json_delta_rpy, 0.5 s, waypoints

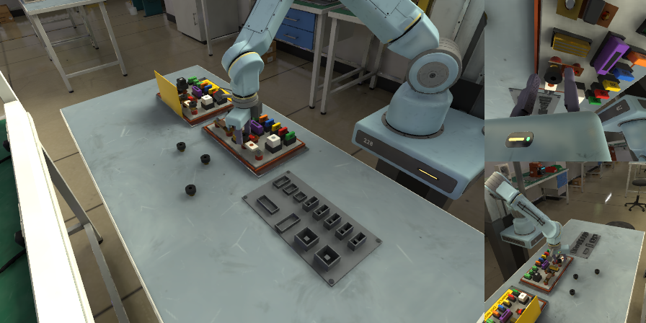R 491 -242 66, 0 0 -100, -88 -48 0, 41. Base. Camera 871 320 533, -41 -64 -65, -81 58 -6

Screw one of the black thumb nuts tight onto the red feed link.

{"arm": {"position": {"x": 5.7, "y": 0.8, "z": -0.6}, "rotation": {"roll": 0.0, "pitch": 0.0, "yaw": 10.0}, "grip": 0.01}, "base": {"forward": 0.0, "left": 0.2, "turn_left": 0.0}}
